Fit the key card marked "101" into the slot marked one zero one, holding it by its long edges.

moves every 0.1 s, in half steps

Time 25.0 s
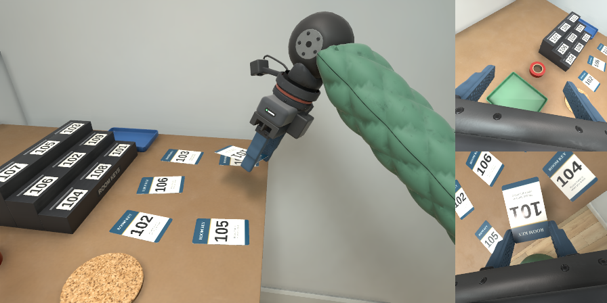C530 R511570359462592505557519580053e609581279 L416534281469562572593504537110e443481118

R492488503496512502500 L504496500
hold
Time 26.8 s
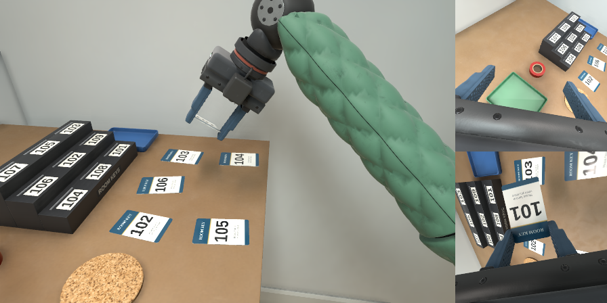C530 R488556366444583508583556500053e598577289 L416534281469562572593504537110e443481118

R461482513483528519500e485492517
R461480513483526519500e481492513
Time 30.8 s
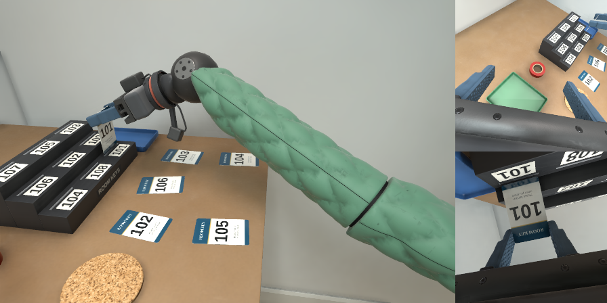C530 R435558382408538512486499401053e581569299 L416534281469562572593504537110e443480117

R502508500
R502510500
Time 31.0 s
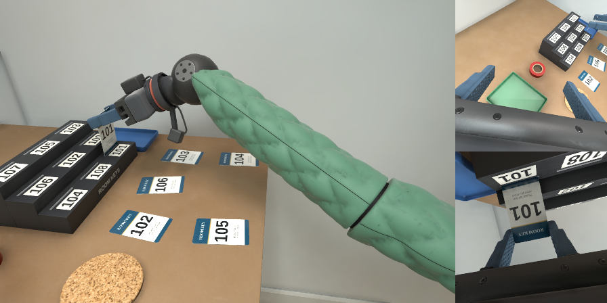C530 R435559382408538512486499401053e581569299 L416534281469562572593504537110e443480117

R502514500
R504518500
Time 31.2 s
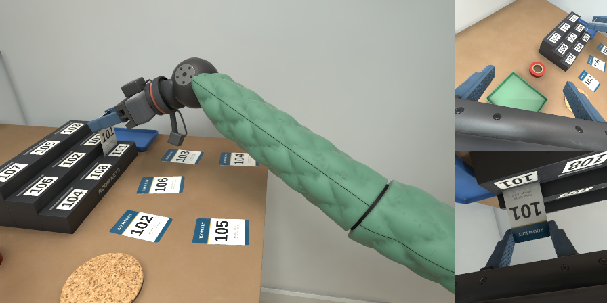C530 R435561382408538512486499401053e581569298 L416534281469562572593504537110e443480117

R502522500500500498500
R500522500
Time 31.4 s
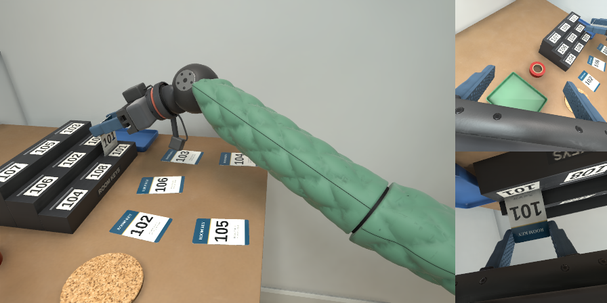C530 R435564382409538512486499401053e581570298 L416534281469562572593504537110e443480117

R500516500500500498500
R502510500
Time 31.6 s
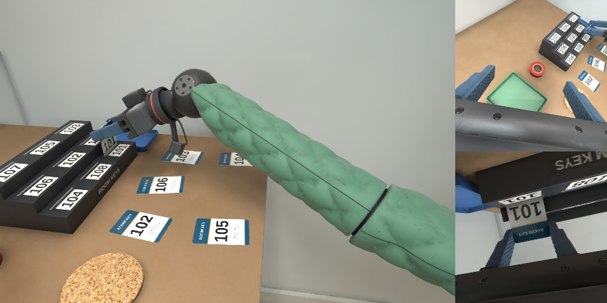C530 R435566382409539512486499401053e581570298 L416534281469562572593504537110e443480117

hold
hold
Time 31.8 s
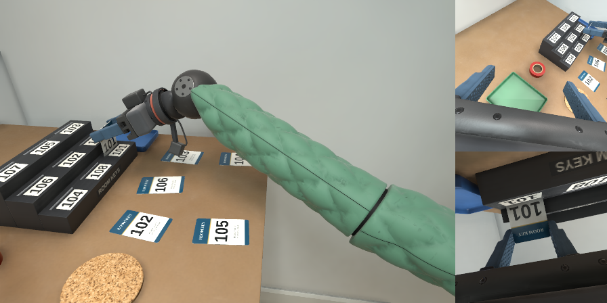C530 R435566382409539512486499401053e582570298 L416534281469562572593504537110e443480117

R502502500500500498519
hold
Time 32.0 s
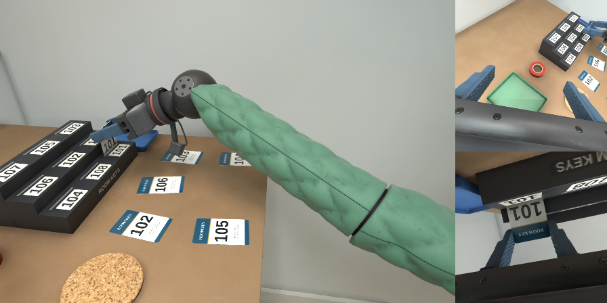C530 R435566382409539512486499401053e581570298 L416534281469562572593504537110e443481117

hold
hold
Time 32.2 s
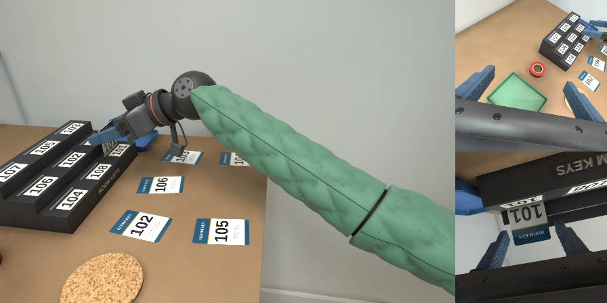C530 R435567382409540512486499401072e581570298 L416534281469562572593504537110e443481117

hold
hold
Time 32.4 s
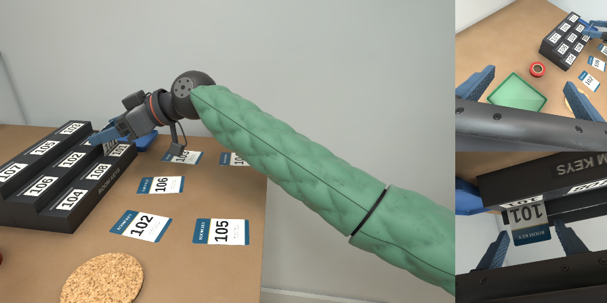C530 R435567382409540512486499401072e581570298 L416534281469562572593504537110e443480117

R508492499500500500518
R522484497e510502507
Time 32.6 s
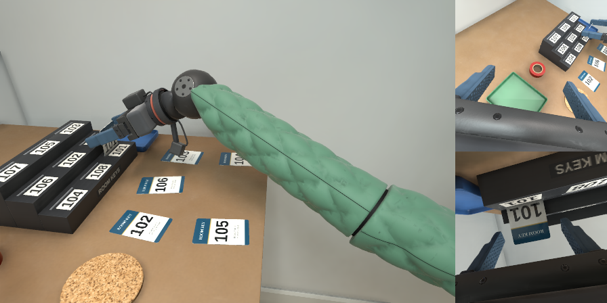C530 R435566382409540512486499401090e582570298 L416534281469562572593504537110e443480117

R540472497
R559448494
